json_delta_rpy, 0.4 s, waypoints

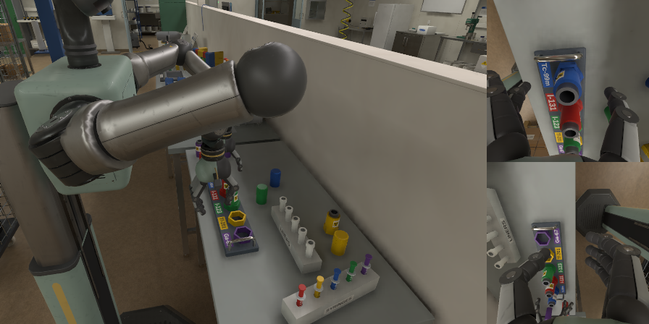R 324 -87 220, 0 0 -100, -100 -7 0, 57, tips 0 -38 145, 23 36 146, 0 37 147, -23 36 146. L 412 306 91, -3 1 -100, 99 -12 -3, 120, tips 0 70 145, 23 -102 130, 0 -68 147, -23 -102 130. Base. Camera 248 -739 721, 20 85 -49, 98 -22 2

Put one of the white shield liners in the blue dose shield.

{"right": {"position": {"x": -0.4, "y": -0.1, "z": 0.7}, "rotation": {"roll": 0.1, "pitch": 0.5, "yaw": 0.0}, "thumb": {"thumb_x": 0.0, "thumb_y": -0.8, "thumb_z": -0.3}, "index": {"index_x": 0.0, "index_y": 0.5, "index_z": -0.1}, "middle": {"middle_x": 0.0, "middle_y": -0.4, "middle_z": 0.0}, "ring": {"ring_x": 0.0, "ring_y": 0.2, "ring_z": -0.1}}, "left": {"position": {"x": 26.0, "y": -51.6, "z": 40.2}, "rotation": {"roll": 0.1, "pitch": 0.0, "yaw": -0.1}, "grip": 0.73, "thumb": {"thumb_x": 0.0, "thumb_y": -13.0, "thumb_z": -0.8}, "index": {"index_x": 0.0, "index_y": -0.6, "index_z": -0.4}, "middle": {"middle_x": 0.0, "middle_y": 17.1, "middle_z": -1.0}, "ring": {"ring_x": 0.0, "ring_y": -0.5, "ring_z": -0.4}}}
